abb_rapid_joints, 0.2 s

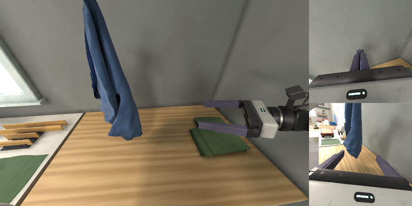R joints -61 132 48 100 19 39 -105, 502 -42 1114, 12 96 -26, 99 -13 0, 128. L joints 139 56 -73 108 -112 102 52, 465 334 1463, 93 23 -29, 24 -97 -1, 4. Torso joints 366. Base. Head 20 33. Camera 154 31 1355, 79 29 -54, 34 -94 0
T_ROB_R: MoveAbsJ [-60.9,131.9,48.3,99.9,18.7,39.5,-105.3], vmax, fine, tool0;
T_ROB_R: g_MoveTo 128.0;
T_ROB_L: MoveAbsJ [139.5,56.3,-72.6,107.7,-111.6,101.9,52.0], vmax, fine, tool0;
T_ROB_L: g_MoveTo 4.3;
Set_torso [365.6];
Set_base [0.0,0.0,0.0];
Set_head [20.1,33.0];

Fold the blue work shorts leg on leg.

T_ROB_R: MoveAbsJ [-60.9,131.8,48.3,99.9,18.6,39.5,-105.4], vmax, fine, tool0;
T_ROB_L: MoveAbsJ [140.2,54.3,-75.0,107.9,-116.5,106.2,55.5], vmax, fine, tool0;
T_ROB_L: g_MoveTo 0.0;
Set_base [0.0,0.1,0.0];
